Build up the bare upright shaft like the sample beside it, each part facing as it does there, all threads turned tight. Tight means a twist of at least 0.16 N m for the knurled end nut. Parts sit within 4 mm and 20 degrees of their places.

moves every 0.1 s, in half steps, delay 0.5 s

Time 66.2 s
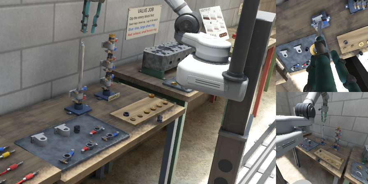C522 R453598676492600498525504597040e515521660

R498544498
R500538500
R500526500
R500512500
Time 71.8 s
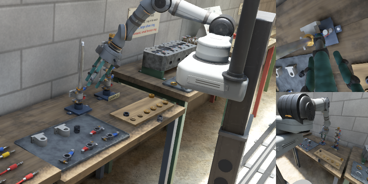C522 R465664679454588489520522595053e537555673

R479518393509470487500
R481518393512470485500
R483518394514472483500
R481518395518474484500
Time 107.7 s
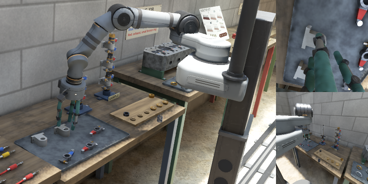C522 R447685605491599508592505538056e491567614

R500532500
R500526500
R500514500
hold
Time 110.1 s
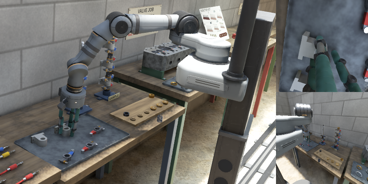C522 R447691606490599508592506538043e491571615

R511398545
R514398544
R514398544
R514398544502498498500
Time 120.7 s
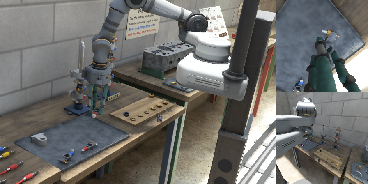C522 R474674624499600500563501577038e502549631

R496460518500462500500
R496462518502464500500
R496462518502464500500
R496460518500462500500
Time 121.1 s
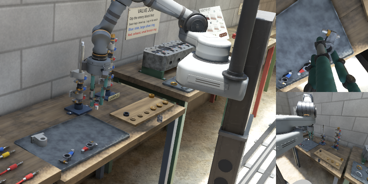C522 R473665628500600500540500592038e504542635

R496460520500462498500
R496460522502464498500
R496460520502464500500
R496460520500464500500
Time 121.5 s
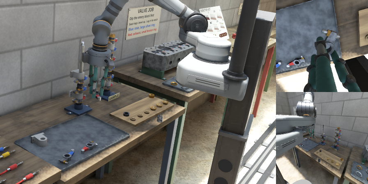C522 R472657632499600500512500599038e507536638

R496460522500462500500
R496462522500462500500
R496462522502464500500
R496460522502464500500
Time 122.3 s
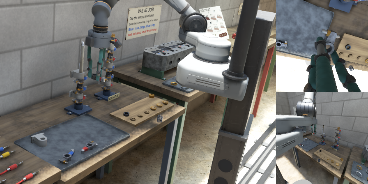C522 R470638642500600500454500589038e514524645

R494462521500464498500
R494460521500462498500
R492460523502462500500
R493460525502464500500
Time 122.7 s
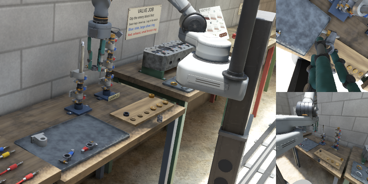C522 R469630646499600499433500574038e517521647

R494462523500464500500
R492462523500462500500
R492460523500462500500
R492460523502464500500
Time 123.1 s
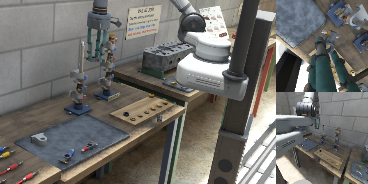C522 R468622651500600500415500552038e519519649

R491460525502464500500
R490460523500462500500
R487462525500462500500
R485466527502464500500
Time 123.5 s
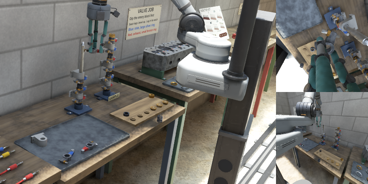C522 R466613656500600499404500527038e520517651

R483470530502464500500
R478474534500462500500
R474480540500462500500
R472484539502464500500
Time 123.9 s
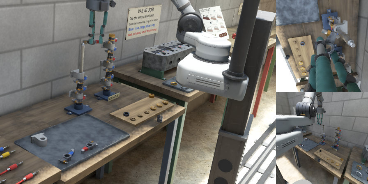C522 R464603662500600499400500495038e520516654

R474490534502472502500
R479494526502480502500
R490496515500488500500
hold
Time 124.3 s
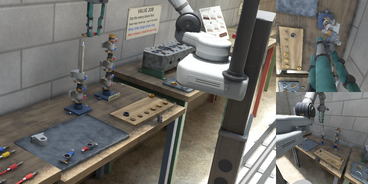C522 R459598669501600499405500467038e516518656

hold
R500498500
hold
hold
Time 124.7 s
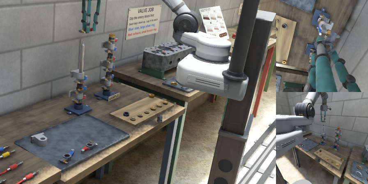C522 R455596675501600499412500452038e511522659

R491520505e492520501
R483540508502500500500e486530503
R485550507
R494550501
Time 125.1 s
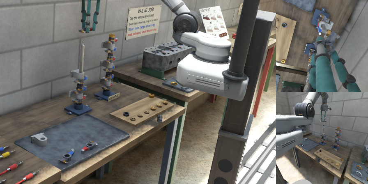C522 R455596675500600500412500452038e511522659

R502544500
R502534500
R500526500
R500522500
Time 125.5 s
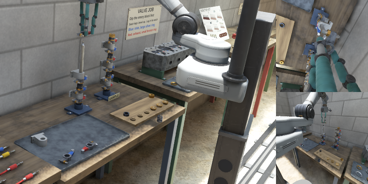C522 R452603676501600500412501452038e508527659

R500528500500500502500
R500538500497500506500
R502548500493500511500
R502554502490500519500
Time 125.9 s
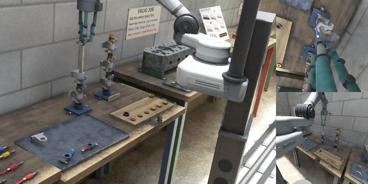C522 R452611676501600500412501452038e508528660

R502558502487500525500
R504560502485500527500
R504564502485500527500
R502564502486500523500
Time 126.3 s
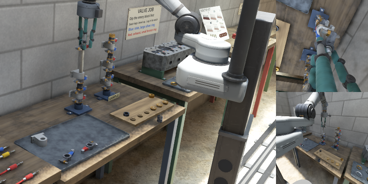C522 R452620676497600498412496452038e510530662

R502560504488500519500
R502554504492500515500e524546525
R502542502e521544512
R502530502
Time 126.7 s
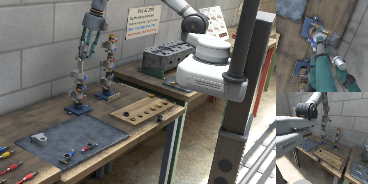C522 R453632676480597490414477453038e516531668

R500516502
hold
hold
R500498500500500502514
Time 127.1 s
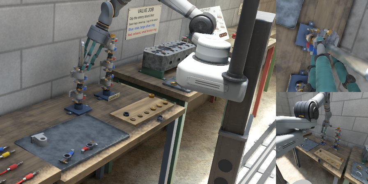C522 R453645677467593483418463456038e521539674

hold
hold
hold
hold
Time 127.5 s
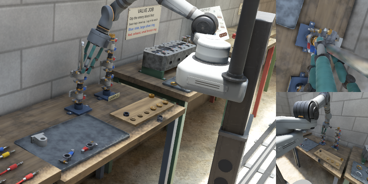C522 R453648677468593482418463456038e521543675

hold
hold
hold
R511478507
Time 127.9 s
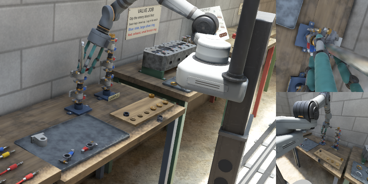C522 R453648677467593482419462456052e522543675

R527456515500500500505
R555456530
R578472538500502496500e581496514
R587492537503506490500e565496509
R584512527506512483500
R586530521506516477500
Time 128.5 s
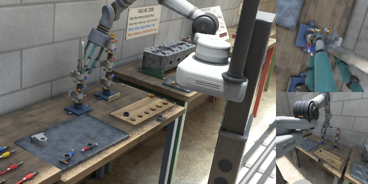C522 R454646677467593482419463456052e523542675

R596538520507520475500
R604540523506522477500
R606538523506520479500
R602538523506520481500
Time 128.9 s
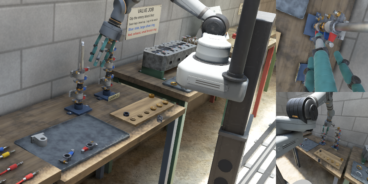C522 R471640685470594485416467458057e539537677

R600538520504520482500
R602538521502520484500
R602538521499520488500e538514518
R602538521497518492500
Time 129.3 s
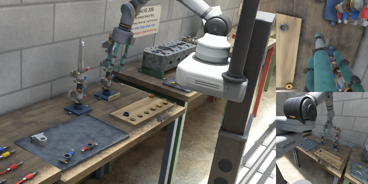C522 R493648690485599494406484470057e543534677

R600538520495518493500
R590538519492516495500
R579544516492516495500e517516546
R557566510496514496500e491536547
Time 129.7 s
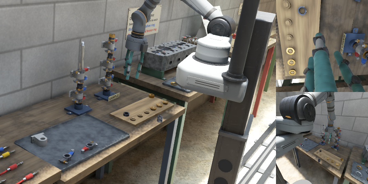C522 R512655694495600497402495483057e548535679

R534586504499512494500
R516580500501510494500
R506560497503508494500
R502532498
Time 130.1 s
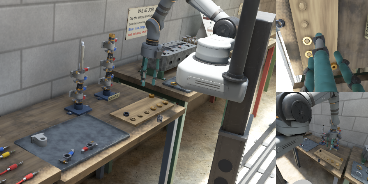C522 R533664698500600494400499497057e557539686

hold
hold
hold
R503522494
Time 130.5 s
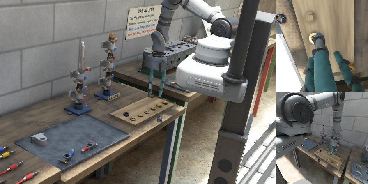C522 R542680700502600491400503506057e554550694

R503544490
R501548492
R500540496
R500522498
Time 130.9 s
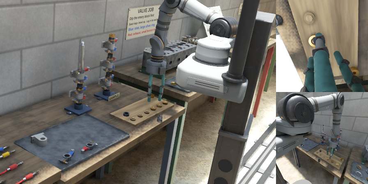C522 R543684699504600492400504508057e552553695

hold
hold
R500500500
R500502500500500500481
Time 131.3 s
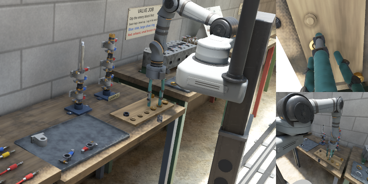C522 R543691698504600492400505508057e551560695

hold
hold
hold
hold
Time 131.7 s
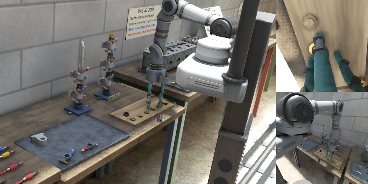C522 R543694698504600492400504508057e550563695

hold
R500494500
R498472500
R494448499500504500500
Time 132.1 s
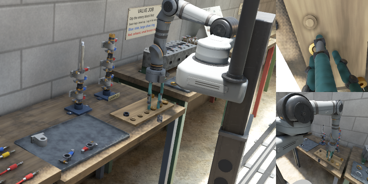C522 R543694698504600492400505508044e550563695

R481436494500512500500
R465436490500522500500
R451438489500528500500
R443438488500532500500
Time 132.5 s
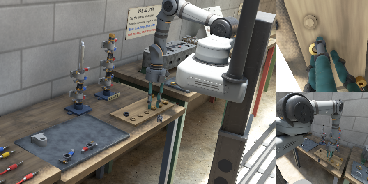C522 R543693698504600492400505508039e550562695

R441434486500536498500e479450472
R439432484500538498500e483450468
R437432483502538500500e485450466
R437432485502538500500e487458469
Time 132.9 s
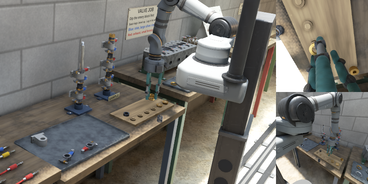C522 R537679697502600493402504520039e550550692

R437432485500538500500
R437432483500538502500
R437432483500538502500
R437432483500536500500
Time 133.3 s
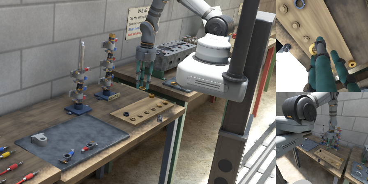C522 R524664693501600493411504546039e546539686

R435432483500536500500
R436432481500538502500
R438432481500538502500
R438432481498536500500
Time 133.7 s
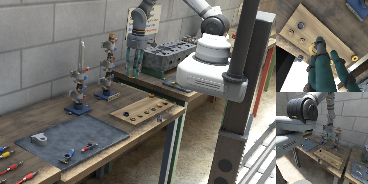C522 R511649690499600495428503569039e544529679

R435432483498536500500
R434434481500538502500
R436434481500538502500
R436432481500538502500
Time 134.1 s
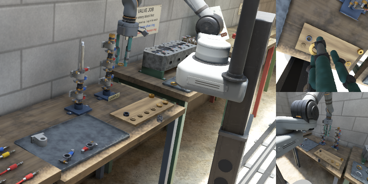C522 R495632686496600496453502588039e540521672

R434432481498536502500
R432436481498536502500
R423444482498536502500
R417454485500536502500
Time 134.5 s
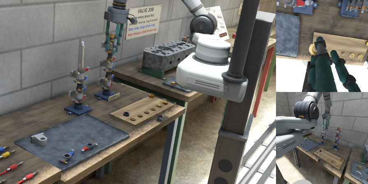C522 R483619682495600496477503597039e537519669

R425470490500528502500
R440484494500520502500
R468494499
R490500501
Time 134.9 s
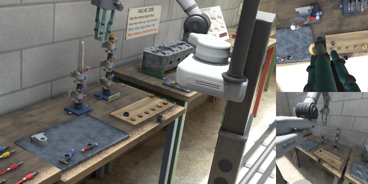C522 R466603678493600497509504600039e527519664

R500500502500500500500
hold
hold
R500518500
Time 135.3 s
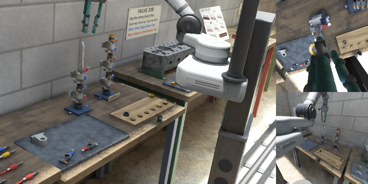C522 R453598676492600497524504597039e517522662

R502534500
R502544500
R500546500502500500500e501516506
R500542498
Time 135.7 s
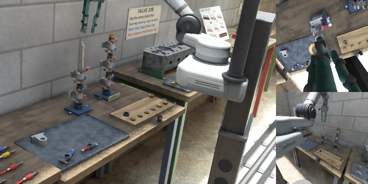C522 R453598676492600497525504597039e516523661

R500532498
R500518500
hold
hold
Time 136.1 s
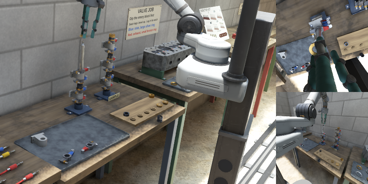C522 R453606676492600498525504597039e516524662

R502500500
hold
hold
R498508500
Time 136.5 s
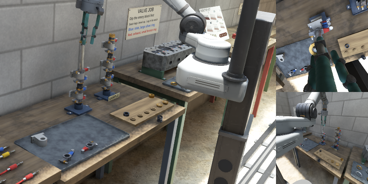C522 R453612676492600499525503597039e515527663

R500518500
R500522500
R500522500
R500526500
R500530500
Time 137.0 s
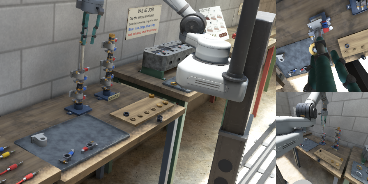C522 R453612676492600498525503597039e516527663

R502532500497500508500
R502534500494500516500
R504538502494500519500
R502544502494500523500
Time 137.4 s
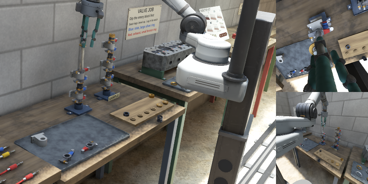C522 R453617676492600498525503597040e515529663

R502548500494500523500
R502548500494500523500
R502548500493500525500
R504546502493500525500
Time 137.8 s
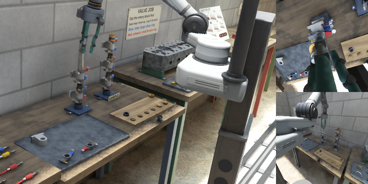C522 R453623676487599497524507597040e517530665

R504542504494500521500
R504538504494500516500
R502530502497500508500
R500520502
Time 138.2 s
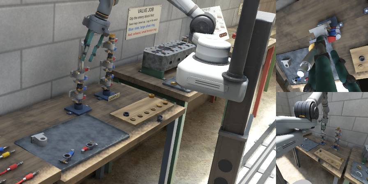C522 R454634676470595492523515596040e524532669

R500510502
hold
hold
R500500502500500500514
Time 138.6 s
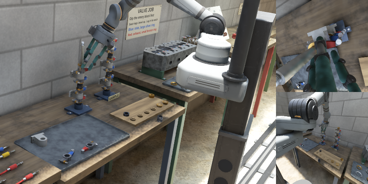C522 R454644676455588488520523595040e531542672

hold
hold
hold
hold
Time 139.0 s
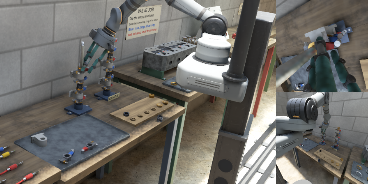C522 R454646676455588488519523595040e531543672

hold
hold
hold
R514480503
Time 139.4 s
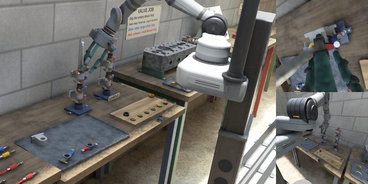C522 R454646676455588488520523595054e531543672

R531460507
R561458514
R583472519500500498495
R587492511505500492500
R585512499508500485500
R586528489512500479500
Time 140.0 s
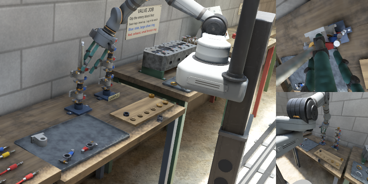C522 R455644677455588488520523595054e532541672

R590536483512500477500
R597538480512502477500
R599538480512502477500e492480481
R599538480510500479500
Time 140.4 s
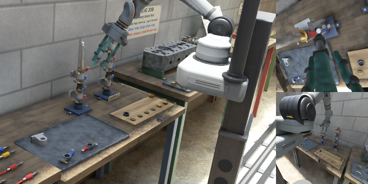C522 R471638680456589490520521596049e545533672

R599540480508500481500
R593538479504500482500
R586536481502500484500
R590536483501500486500
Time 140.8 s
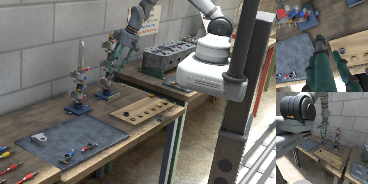C522 R493645676472596500524507597049e547526666

R596536482501500486500
R601536480497500488500
R597536480495500491500
R588540481495500493500
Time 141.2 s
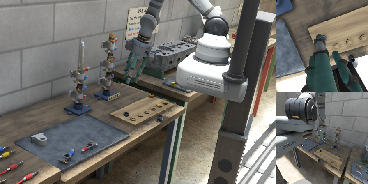C522 R514653672484599504524500597049e541524665

R576544482492500495500
R556560486495500493500
R537580492497500492500
R519580496499500492500
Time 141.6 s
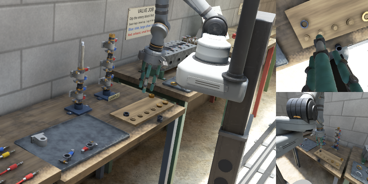C522 R535661668492600504524498597049e542529665

R506564499
R502538500500500498500
hold
hold
